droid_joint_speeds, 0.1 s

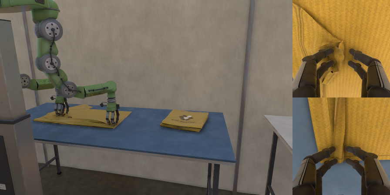R joints 34 -8 24 74 145 109 114, 381 -401 25, 0 0 -100, 100 -6 0, 24, tips 18 -21 145, 18 18 144, -18 19 144, -18 -18 144. L joints -15 11 19 55 148 102 -20, 515 81 26, 0 0 -100, 100 -6 0, 38, tips 19 27 146, 18 -27 146, -18 -27 146, -18 27 147. Torso joints 827. Base. Camera -923 -918 548, 95 20 -24, 20 -98 -2

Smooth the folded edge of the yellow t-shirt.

[-0.01, 0.03, -0.02, -0.02, 0.01, -0.02, 0.02, 0.83, 0.000, 0.000, 0.014, 0.000, 0.010, 0.007, 0.000, 0.010, 0.007, 0.000, -0.009, 0.007, 0.00, 0.03, 0.00, -0.03, 0.00, 0.01, 0.00, 0.70, 0.000, 0.000, 0.000, 0.000, 0.000, 0.000, 0.000, 0.000, 0.000, 0.000, 0.000, 0.000, 0.000, 0.000, 0.000, 0.00]
